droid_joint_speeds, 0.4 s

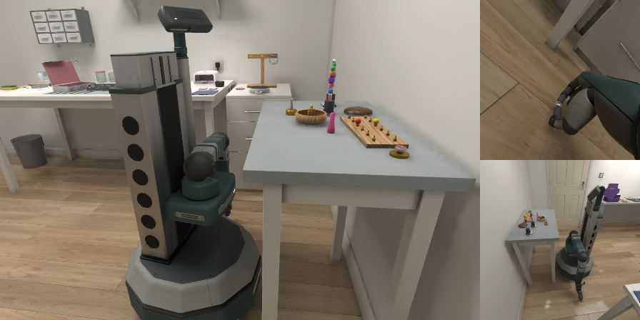R joints -99 87 92 -36 0, -30 493 34, 0 0 -100, -15 99 0, 4, tips 17 30 106, 19 55 108, 6 44 68. Torso joints 132. Base. Camera 477 -845 1033, -27 88 -39, 96 28 -3

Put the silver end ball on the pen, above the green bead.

[0.00, 0.00, 0.00, 0.00, 0.00, 0.98, 0.000, 0.000, 0.000, 0.000, 0.000, 0.000, 0.000, 0.000, 0.000, 0.079, 0.000, 0.000, 0.000]
